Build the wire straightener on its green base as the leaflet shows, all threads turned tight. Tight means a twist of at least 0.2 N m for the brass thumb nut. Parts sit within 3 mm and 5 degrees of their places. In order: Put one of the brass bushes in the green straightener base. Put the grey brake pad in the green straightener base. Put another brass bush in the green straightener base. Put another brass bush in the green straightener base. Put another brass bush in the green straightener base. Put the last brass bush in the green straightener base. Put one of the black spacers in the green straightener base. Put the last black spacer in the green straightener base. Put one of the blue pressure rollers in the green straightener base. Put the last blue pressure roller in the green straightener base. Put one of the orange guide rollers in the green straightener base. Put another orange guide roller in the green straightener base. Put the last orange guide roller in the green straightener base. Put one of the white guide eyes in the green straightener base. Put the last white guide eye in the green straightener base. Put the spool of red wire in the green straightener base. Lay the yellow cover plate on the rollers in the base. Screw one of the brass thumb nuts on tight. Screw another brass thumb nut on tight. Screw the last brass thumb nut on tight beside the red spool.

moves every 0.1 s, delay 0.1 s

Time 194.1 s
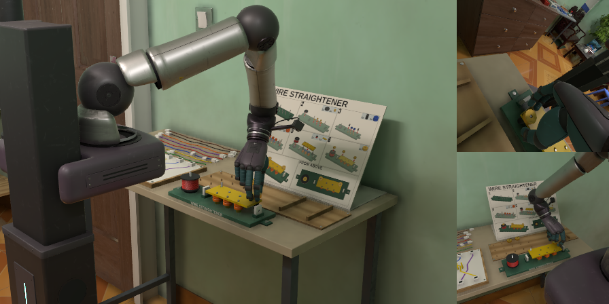C518 R518650620500600500470500404038t515520624i523574625m506573625r490540566l478539559e515539583

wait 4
Rt500505500i500496500m500496500
hold
Rm500495500
Rt500504500i500497500m500495500
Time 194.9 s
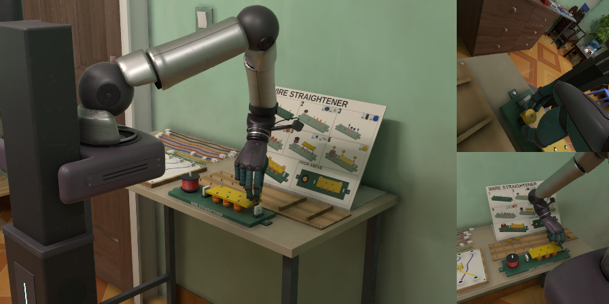C518 R518650620500600500470500405030t515524624i523570625m506569625r490540566l478539559e515539583

Ri500497500m500495500
Rt500503500i500497500m500495500
Rt500504500i500497500m500495500
Ri500497500m500501500
Rt500499500i500497500
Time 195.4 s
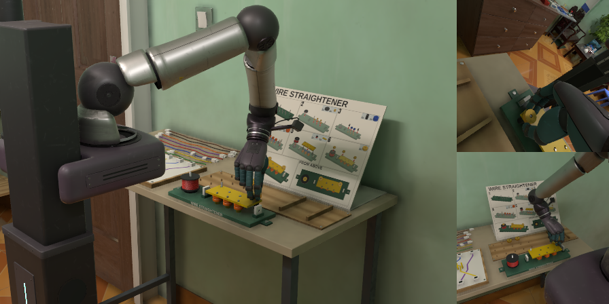C518 R518650620500600500470500405022t515528624i523565625m507565626r490540566l478539559e515539583

Ri500496501m500501500
Rt500506499i500499500m500496499
Rt501515496i499495498m499492497r500500497l501500498
hold
Rt501515496i499494498m500492497r500500497l501500497
